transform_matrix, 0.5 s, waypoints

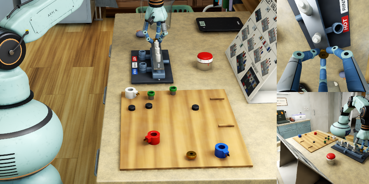R 472 -498 938, 0 -1 -100, 73 68 0, 23, tips 0 -17 146, 19 8 146, -17 11 146. Base. Camera -1285 -414 1697, 87 0 -50, -1 -100 -2
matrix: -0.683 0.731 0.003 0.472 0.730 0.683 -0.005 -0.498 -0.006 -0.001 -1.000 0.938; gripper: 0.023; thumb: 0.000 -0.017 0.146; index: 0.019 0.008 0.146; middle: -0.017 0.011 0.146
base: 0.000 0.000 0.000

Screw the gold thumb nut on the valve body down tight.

matrix: 0.339 0.941 0.001 0.472 0.941 -0.339 -0.004 -0.499 -0.003 0.002 -1.000 0.938; gripper: 0.008; thumb: 0.000 -0.007 0.141; index: -0.001 0.003 0.137; middle: -0.003 0.001 0.138
